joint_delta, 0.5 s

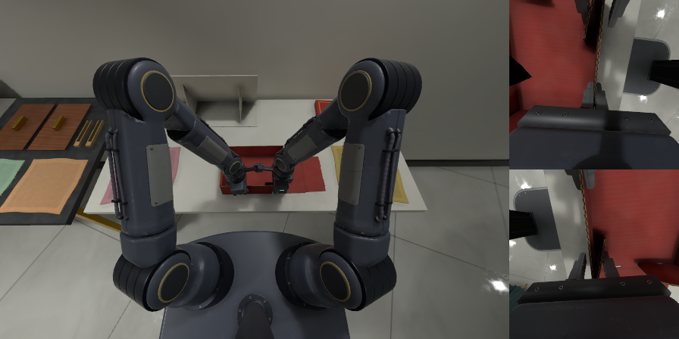R joints -18 50 -7 119 -30 17 -48, 372 -81 48, -1 11 -99, 100 2 -1, 30. L joints -21 51 -4 120 -27 11 -44, 367 37 55, 3 -21 -98, -100 -3 -2, 2. Torso joints 560. Base. Head 0 60. Camera 40 0 777, 50 0 -87, 0 -100 0

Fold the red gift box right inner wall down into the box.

R504496496509495492497540 L498500498501500498501501 B500500500 E500500
